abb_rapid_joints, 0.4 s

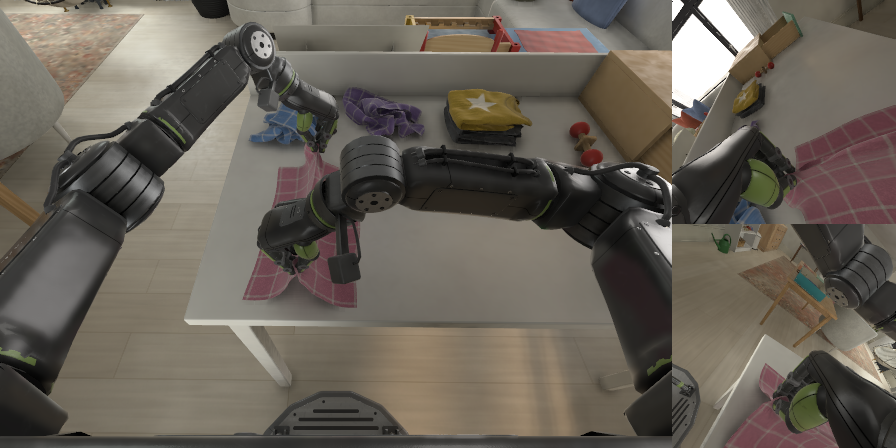R joints 72 23 -80 119 71 -64 10, 332 68 939, 0 0 -100, 11 99 0, 0, tips 15 36 123, 21 46 124, 4 44 124, -13 47 122, -28 49 109. L joints 74 12 -59 48 87 -75 -51, 616 32 938, 0 0 -100, -19 98 0, 0, tips 17 -35 123, 21 -48 125, 4 -43 123, -13 -47 122, -28 -49 109. Torso joints 416. Base. Head 0 54. Camera 97 0 1375, 59 0 -81, 0 -100 0
T_ROB_R: MoveAbsJ [72.4,23.4,-79.6,118.6,71.0,-63.6,9.8], vmax, fine, tool0;
T_ROB_R: g_MoveTo 0.0;
T_ROB_R: Set_thumb [15.2,35.6,122.7];
T_ROB_R: Set_index [20.9,45.7,124.1];
T_ROB_R: Set_middle [4.1,44.4,124.3];
T_ROB_R: Set_ring [-12.7,47.2,121.8];
T_ROB_R: Set_little [-28.1,48.7,109.2];
T_ROB_L: MoveAbsJ [74.3,11.5,-58.8,47.9,87.5,-74.7,-50.9], vmax, fine, tool0;
T_ROB_L: g_MoveTo 0.0;
T_ROB_L: Set_thumb [17.3,-34.9,123.0];
T_ROB_L: Set_index [21.4,-48.2,125.0];
T_ROB_L: Set_middle [4.3,-42.8,123.4];
T_ROB_L: Set_ring [-12.8,-47.3,121.9];
T_ROB_L: Set_little [-27.8,-49.1,109.4];
Set_torso [415.8];
Set_base [0.0,0.0,0.0];
Set_head [0.0,53.9];

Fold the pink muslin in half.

T_ROB_R: MoveAbsJ [77.6,19.8,-75.7,117.8,76.5,-67.5,12.0], vmax, fine, tool0;
T_ROB_R: Set_thumb [21.2,74.5,101.5];
T_ROB_R: Set_index [17.8,23.1,111.5];
T_ROB_R: Set_middle [5.5,34.3,118.2];
T_ROB_R: Set_ring [-12.7,47.7,121.7];
T_ROB_R: Set_little [-28.0,48.7,109.2];
T_ROB_L: MoveAbsJ [77.6,15.1,-56.9,52.1,88.1,-79.3,-47.0], vmax, fine, tool0;
T_ROB_L: Set_thumb [21.0,-73.8,101.0];
T_ROB_L: Set_index [17.5,-23.0,111.1];
T_ROB_L: Set_middle [5.5,-34.2,118.0];
T_ROB_L: Set_ring [-12.8,-47.3,122.0];
T_ROB_L: Set_little [-27.7,-49.1,109.4];
